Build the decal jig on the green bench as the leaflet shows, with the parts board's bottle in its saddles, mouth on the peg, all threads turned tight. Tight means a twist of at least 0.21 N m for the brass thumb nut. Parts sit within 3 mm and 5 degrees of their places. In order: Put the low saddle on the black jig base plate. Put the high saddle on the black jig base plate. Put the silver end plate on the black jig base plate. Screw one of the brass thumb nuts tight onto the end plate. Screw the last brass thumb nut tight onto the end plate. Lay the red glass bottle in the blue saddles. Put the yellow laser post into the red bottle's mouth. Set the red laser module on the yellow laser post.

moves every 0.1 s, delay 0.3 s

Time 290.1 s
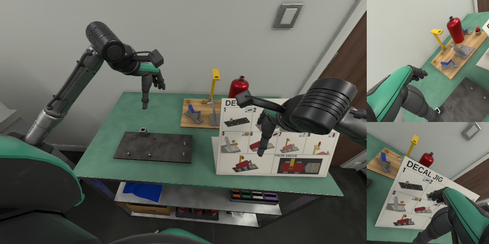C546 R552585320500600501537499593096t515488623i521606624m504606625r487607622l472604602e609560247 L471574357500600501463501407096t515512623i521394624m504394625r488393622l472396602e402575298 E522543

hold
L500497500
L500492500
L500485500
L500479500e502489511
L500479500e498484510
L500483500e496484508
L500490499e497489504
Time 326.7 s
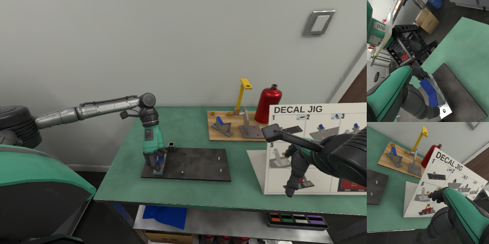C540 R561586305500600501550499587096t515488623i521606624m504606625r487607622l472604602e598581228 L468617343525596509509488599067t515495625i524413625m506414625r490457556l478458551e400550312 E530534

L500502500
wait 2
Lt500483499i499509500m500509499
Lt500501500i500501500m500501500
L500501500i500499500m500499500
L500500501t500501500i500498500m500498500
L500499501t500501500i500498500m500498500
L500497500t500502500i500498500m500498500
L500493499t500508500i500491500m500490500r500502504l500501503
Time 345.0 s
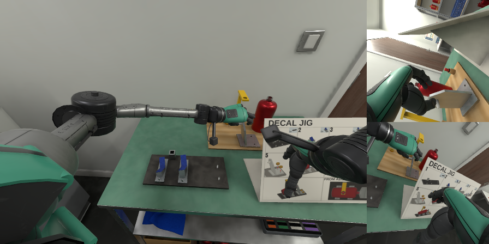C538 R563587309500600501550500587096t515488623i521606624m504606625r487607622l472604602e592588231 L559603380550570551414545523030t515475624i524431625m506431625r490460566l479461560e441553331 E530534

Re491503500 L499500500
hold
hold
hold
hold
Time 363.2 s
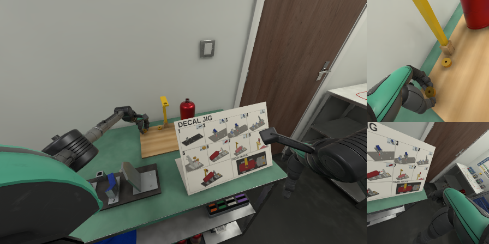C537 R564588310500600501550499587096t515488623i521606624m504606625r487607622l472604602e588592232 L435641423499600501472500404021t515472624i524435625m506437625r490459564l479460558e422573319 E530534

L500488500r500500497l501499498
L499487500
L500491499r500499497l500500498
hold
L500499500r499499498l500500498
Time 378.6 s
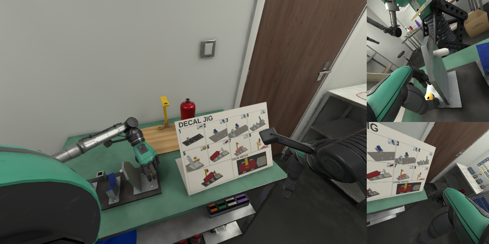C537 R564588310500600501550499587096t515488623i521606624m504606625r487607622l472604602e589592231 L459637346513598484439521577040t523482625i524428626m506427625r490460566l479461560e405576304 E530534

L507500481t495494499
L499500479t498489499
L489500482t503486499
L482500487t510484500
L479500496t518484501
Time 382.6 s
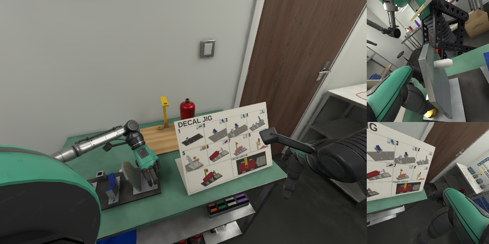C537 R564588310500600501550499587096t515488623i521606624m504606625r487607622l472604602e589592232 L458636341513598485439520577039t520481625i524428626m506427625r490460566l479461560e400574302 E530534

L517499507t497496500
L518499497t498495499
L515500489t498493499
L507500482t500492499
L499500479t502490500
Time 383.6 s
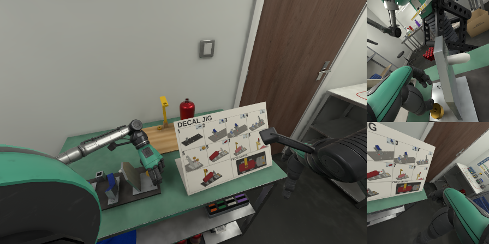C537 R564588310500600501550500587096t515488623i521606624m504606625r487607622l472604602e588592232 L462636340513598485440520577029t512471623i524428626m506427625r490460566l479461560e400575301 E530534

L502500520t500509501
L512500516t497508501
L518499509t493507501
L520500498t491503500
L518500489t491497499
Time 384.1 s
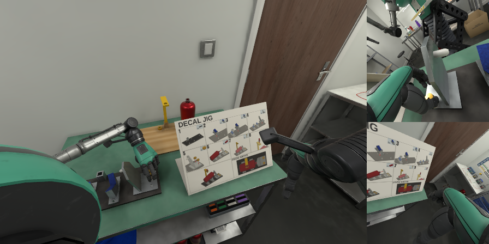C537 R564588310500600501550499587096t515488623i521606624m504606625r487607622l472604602e589592232 L459636346513598484439520577038t523480625i524428626m506427625r490460566l479461560e405576304 E530534

L510500482t494492499e491496494
L500499479t499489499
L490499481t503484499
L484499486t509478500
L480500496t515482500
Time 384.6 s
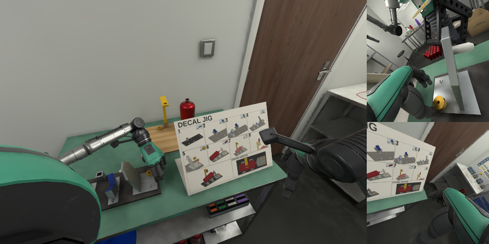C537 R564588310500600501550500587096t515488623i521606624m504606625r487607622l472604602e588592231 L465636342513598485439519577053t505495624i524428626m506427625r490460566l479461560e404576303 E530534

L480500506t518490501
L485499515t517501502
L496501519t511509502
L508502518t506515503
L517502512t500520504
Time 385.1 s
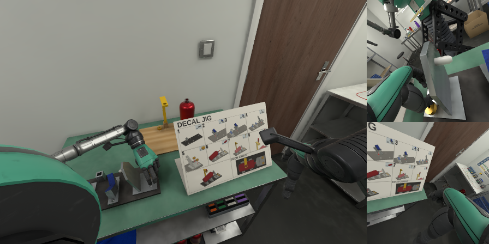C537 R564588310500600501550499587096t515488623i521606624m504606625r487607622l472604602e588592232 L458636343513598484440521577019t517461621i524428626m506427625r490460566l479461560e401574303 E530534

L520502502t493524505
L518502494t484526506
L512504488t477524505
L504506485t473520504
L494507487t472517502
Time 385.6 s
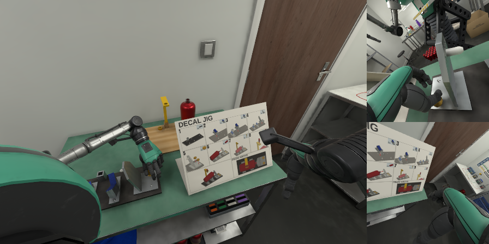C537 R564588310500600501550499587096t515488623i521606624m504606625r487607622l472604602e589592233 L464635345512598484439520577031t539473621i524428626m506427625r490460566l479461560e406577306 E530534

L486507493t475516501
L481507502t481516499
L482507511t486517499
L488505520t491521500
L497504524t494528502
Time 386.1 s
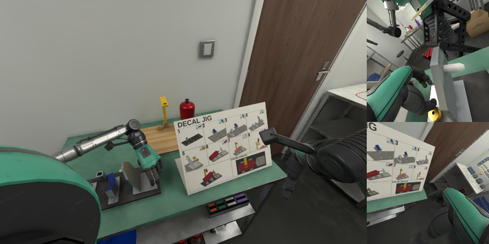C537 R564588310500600501550499587096t515488623i521606624m504606625r487607622l472604602e588592232 L460635340513598485439520577032t511474623i524428626m506427625r490460566l479461560e399574302 E530534

L507504523t494534503
L514506516t493538502
L518508504t494537501
L517509494t490536499
L511510486t485533499
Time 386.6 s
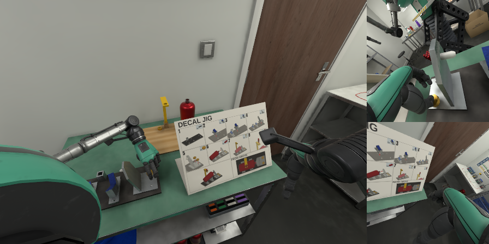C537 R564588310500600501550499587096t515488623i521606624m504606625r487607622l472604602e588592233 L461634347513598484439520577029t517471623i524428626m506427625r490460566l479461560e405577306 E530534

L502512484t482526498
L492514486t482517497
L484514492t485509497e488493493
L478514499t490504498
L477513509t497502499
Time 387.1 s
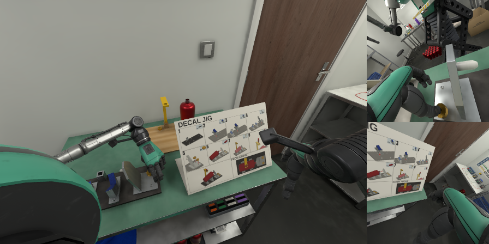C537 R564588310500600501550499587096t515488623i521606624m504606625r487607622l472604602e588592233 L464633341511599487438517577053t513495625i524428626m506427625r490460566l479461560e401575303 E530534

L482512519t504505500
L489510523498498500500t508510502
L494509518501492504500t512518504
L496508510504486507500t509525505
L496507506506483508500t509532505
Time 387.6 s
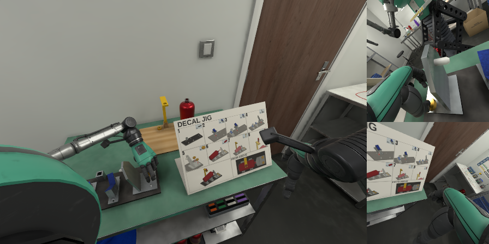C537 R564588310500600501550499587096t515488623i521606624m504606625r487607622l472604602e588592233 L457635345513598486439519577026t504468620i524428626m506427625r490460566l479461560e401574303 E530534

L495508505506483508500t510536505
L495509505506483509500t511539504
L494509505506484508500t511542504
Lt511545503
Lt510546503
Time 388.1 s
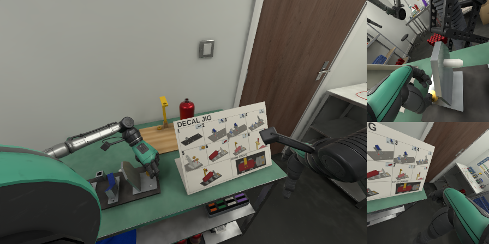C537 R564588310500600501550499587096t515488623i521606624m504606625r487607622l472604602e588592233 L458635348504600497420505560021t513463620i524428626m506427625r490460566l479461560e395569300 E530534

L489509502500499502500t510546502
Lt511546502
Lt508545502
Lt506544502
Lt501522504i500506499m500505500
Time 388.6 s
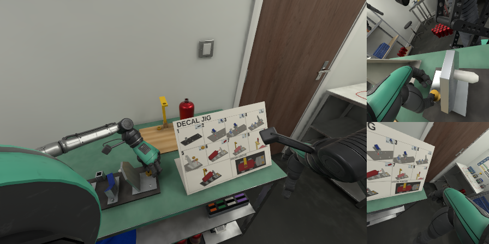C537 R563588310500600501550500587096t515488623i521606624m504606625r487607622l472604602e587592233 L459635349501600501415500553023t516465621i524428626m506427625r490460566l479461560e392566299 E530534

Lt500515504
L489509502t500513504i500506500m500505500
Lt501513505i500504500m500505500
Lt502513506i500504500m500505500
Lt502513506i500505500m500505500
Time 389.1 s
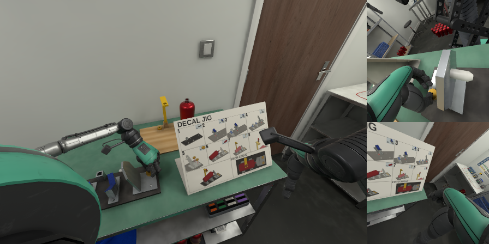C537 R564588310500600501550499587096t515488623i521606624m504606625r487607622l472604602e588592232 L458636349501600501415500553011t513458619i524433625m506432625r490460566l479461560e393566299 E530534

Lt501511506i499500500m500505500
Lt501511505i499499500m500505500
Lt501510505m500500499
Lt501508505
hold
Lt501508504
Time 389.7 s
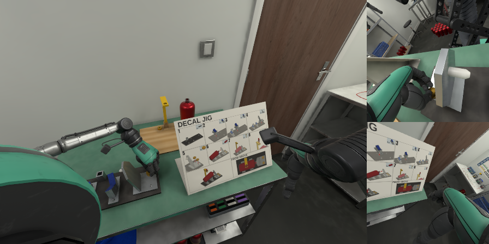C537 R564588310500600501550499587096t515488623i521606624m504606625r487607622l472604602e588592232 L458635349500600501415500553004t514455620i523435626m506437626r490460566l479461560e393566299 E530534

Lt501507504m500499501
Lt501506504
hold
Lt501505503
Lt501505501i500504499m500503499
Lt501503500i500505498m500505498r500500499l500500498
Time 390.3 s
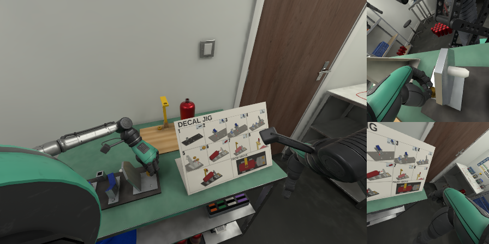C537 R564588310500600501550499587096t515488623i521606624m504606625r487607622l472604602e588592232 L457635349500600502415499553002t514451622i523434626m506436626r490460566l479461560e393565299 E530534

L498510498499506500500t501502500i500506498r500500498
L498509499499517500500i499505499m500505499r500500498l500499498
L498509499499527501500t502499501r500500498l501499498
L499509499499531501500t502498500i499504499m500506498r500499498
L498509499500531501500
L498509499500531501500
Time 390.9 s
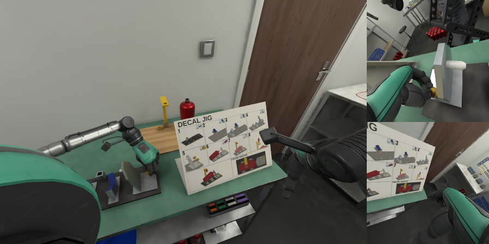C537 R564588310500600501550499587096t515488623i521606624m504606625r487607622l472604602e588592232 L457635349501600501427500568000t515452621i523437625m506437625r490460563l479460557e397569302 E530534

L498509500500532501500t501497499i500505499m500506498r499500499l500500499
L498509500500532501500t501496499r499500498
L498509501500526501500t501495498i499505499m500507497l500500499e514501511
L498509501500514501500
L497509501500505501500t501493497i499506498m499508497r500499499l500500499
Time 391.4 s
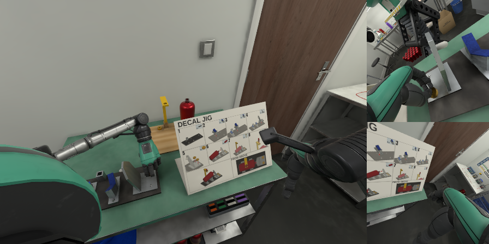C537 R564588310500600501550499587096t515488623i521606624m504606625r487607622l472604602e588592233 L458635349501600501473499596000t515451621i524438624m506438625r490459561l479460556e407575309 E530534

L497508502t501494497
Lt501493497i499507499m500508497r500499499l500500499
Lt501496498i499505499m500506497
L498507501t500508502i500499500m500500499r500500502l501500501
L498507501501492501500t500523504i500492501m500492500r500500503l501502503
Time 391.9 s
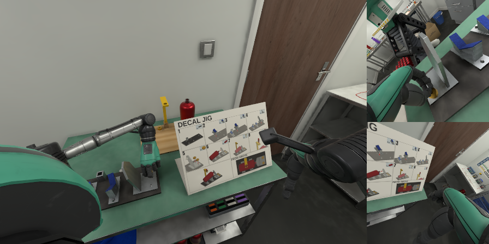C537 R564588310500600501550499587096t515488623i521606624m504606625r487607622l472604602e588592232 L458636349501600500486500599000t515449620i523440624m506439625r490458560l478460554e409574311 E530534

L498507502501477500500t500529504i501489501m501489501r500502506l501502503
L498507502500465500500t500531504i501487502m501490501r500502504l500501503
L497506502500459500500t499533505i500493501r500501503
L496505503501458500500t499536506i500499500m500499500
L495505504501458501500t500538506i500501500l500499501
L494506504500465500500t500541505e476476486
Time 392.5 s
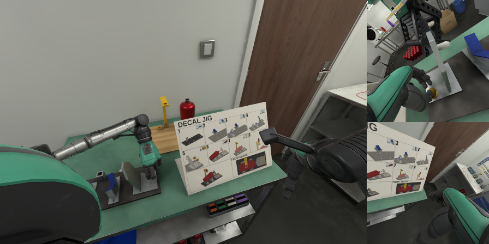C537 R564588310500600501550499587096t515488623i521606624m504606625r487607622l472604602e588592233 L458636348500600500448500585016t516459618i524427625m507428625r490460565l478462558e402572306 E530534

L492507503500480500500t501543504
Lt502543504
L490508503t503544503
Lt503545503
Lt504547502
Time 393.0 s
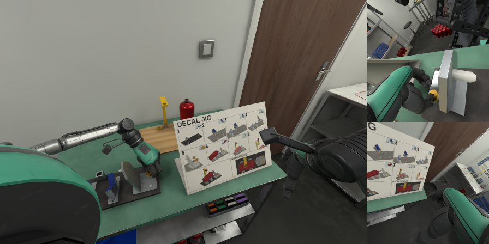C537 R564588310500600501550499587096t515488623i521606624m504606625r487607622l472604602e587592233 L459636348501600501415501553023t514465620i524428625m507428625r490460566l478461559e392563301 E530534

L488509503
Lt505547501
Lt504541500i500501500
Lt498504499i500505500m500504500
Lt496491501i500505500m500502500
Lt497490502i500501500m499500500
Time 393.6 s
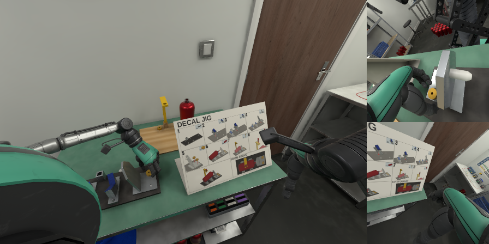C537 R564588310500600501550499587096t515488623i521606624m504606625r487607622l472604602e588592232 L457637348500600501415499553063t519506624i524428625m507428625r490460566l478461559e393563300 E530534

Lt499492501i500499500m500499500
Lt500493500
hold
Lt500494500
Lt499493500
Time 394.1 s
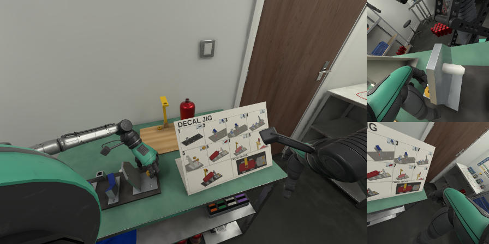C537 R564588310500600501550499587096t515488623i521606624m504606625r487607622l472604602e588592232 L457637348500600501415500553053t515498625i524430626m506428625r490460566l478461559e393563300 E530534

Lt499493500
Lt500493500
Lt500493500
Lt500494500
Lt500494500
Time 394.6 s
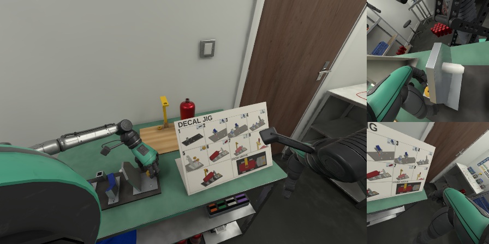C537 R564588310500600501550499587096t515488623i521606624m504606625r487607622l472604602e588592232 L457638348500600501415500553044t515487624i524430626m507428625r490460566l478461559e393563300 E530534

Lt500495500
Lt500495500
Lt500495500
Lt500495500
Lt500496500
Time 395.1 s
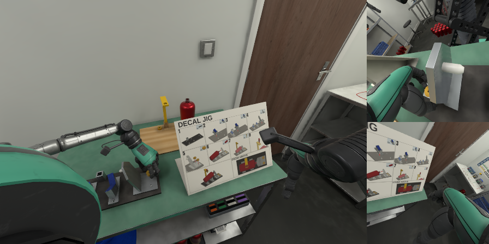C537 R564588310500600501550499587096t515488623i521606624m504606625r487607622l472604602e588592232 L457638348500600501415500553035t515478624i524430626m507428625r490460566l478461559e393563300 E530534

Lt500496500
Lt500496500
Lt500496500
Lt500496500
Lt500499500i500502500m500501500
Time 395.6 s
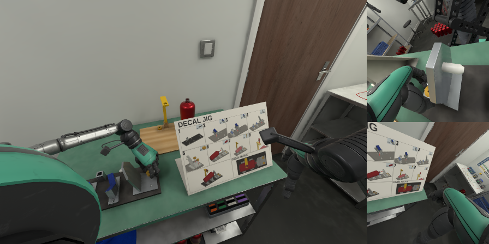C537 R564588310500600501550499587096t515488623i521606624m504606625r487607622l472604602e588592232 L457638348500600501415500553028t515472624i524430626m507428625r490460566l478461559e393563300 E530534

Lt500492498i499506499m500505499r500500499l501500499
Lt501482493i499510497m499509497r500500497l501500497
Lt503473489i498513496m499512495
L501499500500509500500t503475489r500500497l501500497
L502499500500521500500t503475490i498513497m500511497r500500497
L502499500500528500500i498513496m500511497r500500497l500499498
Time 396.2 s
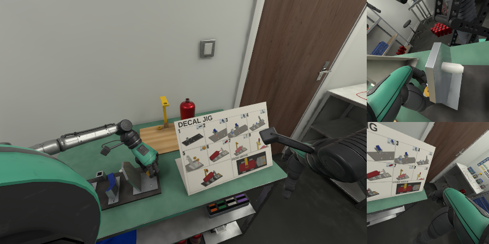C537 R564588310500600501550499587096t515488623i521606624m504606625r487607622l472604602e589592232 L457638348500600501415500553020t515467624i524433625m506432624r490460564l479461557e393563300 E530534

L502499500500531500500t501475490i498514496r500500497l500500498
L501499500500532501500r500499497l500500498
L502499500500532501500
L502499499500531500500r500499498l500499498
L501499499500531500500
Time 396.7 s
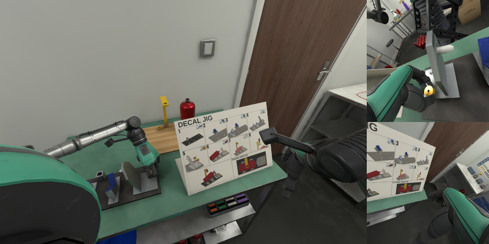C537 R564588310500600501550499587096t515488623i521606624m504606625r487607622l472604602e588592232 L457638349500600501447499584019t516467624i523434625m505433624r490460559l479460553e402572305 E530534

L501499499500523501500
Lt500474489i499513496r500499499l500499499
hold
hold
L500498499t499483494i499509498m500506498
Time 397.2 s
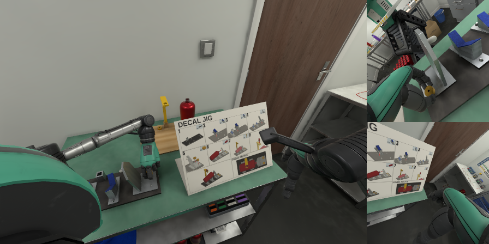C537 R564588310500600501550500587096t515488623i521606624m504606625r487607622l472604602e588592232 L457638349500600501485499599019t517468624i524434625m505433624r490459557l478459551e409575309 E530534

L500498499500498500500t500496499i499502500m500501500
L500498499500485500500t500501500i500499500m500499500
L500498499500469500500t500501500i500499500m500499500
L499499499500460500500t500501500i500498500m500498500
L499499500500459499500t500501500i500497500m500497500
L499500500500459499500t500506500i500495500m500495500r500501502l500501502e472479483
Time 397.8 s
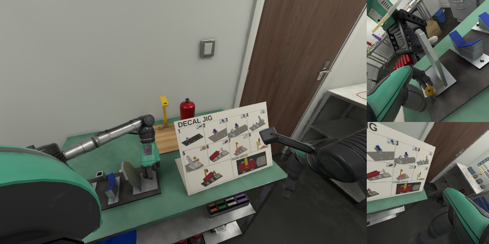C537 R564588310500600501550500587096t515488623i521606624m504606625r487607622l472604602e588592232 L457638349500600501472499596023t517470624i524433625m505432625r490458557l478458551e406574307 E530534

L500500500500461499500t499507500i500497500m501497500r500503503l501503503
L499500499500474500500m501499500r500501506l500501504
L498500499r500500504l500501503
Lt499501500r500500503l500500502
Lr500500502l501500502
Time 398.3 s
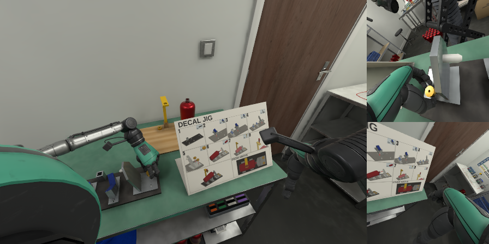C537 R564588310500600501550500587096t515488623i521606624m504606625r487607622l472604602e588592232 L457637349500600500417499556034t516477625i524428626m506428625r491461559l479461553e394565300 E530534

Lr500500502
Lr500500502l500500502
Lt500497500i500503500m500502501r499500502l500500503
Lt500494500i500506500m500504501
Lm500505500
Lt500495500i500506500m500506500
